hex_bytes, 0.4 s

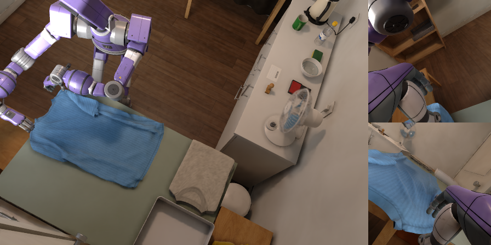R -582 1590 617, 31 94 -15, 84 -34 -41, 45, tips 15 17 124, 21 77 126, 4 77 125, -13 77 122. L -465 1589 857, 20 98 -5, 94 -21 -27, 45, tips 15 -17 124, 21 -77 125, 4 -77 125, -12 -77 121. Base. Camera 2426, 15 91 40, 99 -16 0

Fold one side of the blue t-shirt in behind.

8058886318F87DE85987580080080080080080080080080080080080080D8476418B083070988F800800800800800800800800800800800800800800800
